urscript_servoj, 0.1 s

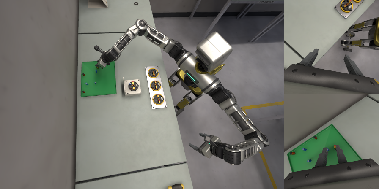R joints 122 63 -124 85 -113 77 79, 539 -516 98, 36 -51 -78, -82 -57 -1, 28. L joints 122 74 -96 100 -55 99 -55, 379 306 177, 0 -42 -91, -100 -1 0, 84. Torso joints 297. Base. Camera 700 60 953, -29 -21 -93, -77 63 10
servoj([2.1336, 1.0952, -2.1583, 1.4858, -1.9750, 1.3378, 1.3702]) # right
rq_move(190) # right
servoj([2.1296, 1.2914, -1.6785, 1.7524, -0.9518, 1.7301, -0.9599]) # left
rq_move(61) # left
set_torso([0.297])
set_base([0.000, 0.000, 0.0000])

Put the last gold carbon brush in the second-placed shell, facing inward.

servoj([1.9972, 1.0672, -2.1151, 1.4131, -2.0276, 1.3433, 1.4936]) # right
servoj([2.1272, 1.2936, -1.6800, 1.7557, -0.9533, 1.7267, -0.9611]) # left
set_torso([0.298])
set_base([0.000, 0.000, -0.0004])
